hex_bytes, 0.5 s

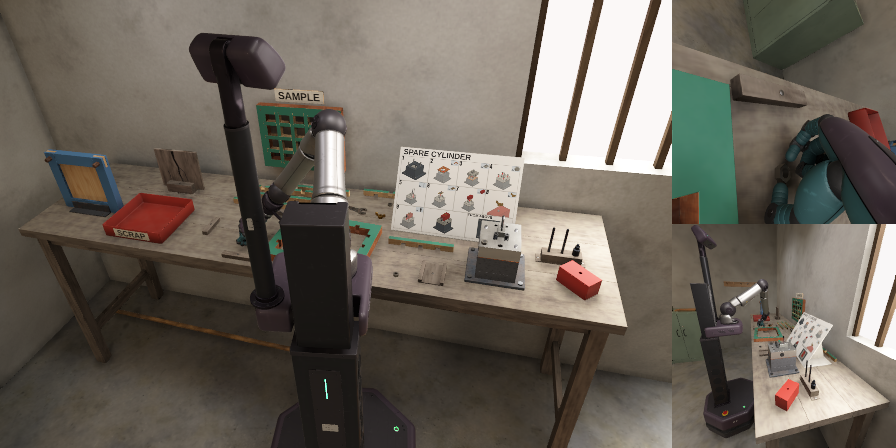R -362 1058 1439, -15 95 27, -88 0 -47, 15, tips 17 26 106, 17 68 107, 6 44 74, -10 40 66, -22 39 59. Base. Camera 1055, -3 57 82, 100 5 0

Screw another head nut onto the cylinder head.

801800804800800800E788007E38018067C9803800800800800800800800800800800800800
